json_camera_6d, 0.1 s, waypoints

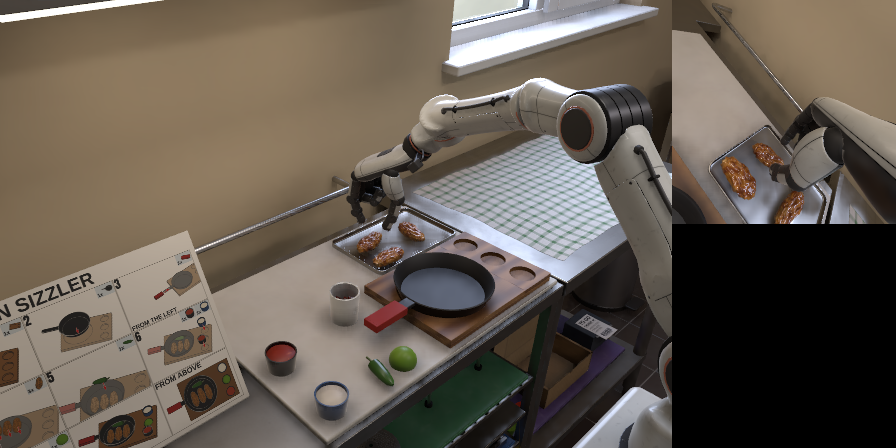R 86 -10 1434, -1 85 52, -89 -25 38, 24, tips 21 35 176, 22 98 178, 9 62 105, -14 57 94, -30 55 84. Base. Camera 798, 0 -87 -50
{"arm": {"position": [0.086, -0.010, 1.434], "rotation": [-0.455, 0.463, -0.761, -0.890, -0.247, 0.382], "gripper": 0.024, "thumb": [0.021, 0.035, 0.176], "index": [0.022, 0.098, 0.178], "middle": [0.009, 0.062, 0.105], "ring": [-0.014, 0.057, 0.094], "little": [-0.030, 0.055, 0.084]}, "base": [0.000, 0.000, 0.000]}

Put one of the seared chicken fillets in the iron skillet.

{"arm": {"position": [0.085, 0.000, 1.447], "rotation": [-0.552, 0.417, -0.722, -0.834, -0.296, 0.466], "gripper": 0.023, "thumb": [0.021, 0.035, 0.176], "index": [0.021, 0.097, 0.178], "middle": [0.009, 0.061, 0.105], "ring": [-0.014, 0.057, 0.094], "little": [-0.030, 0.055, 0.084]}, "base": [0.000, 0.000, 0.000]}
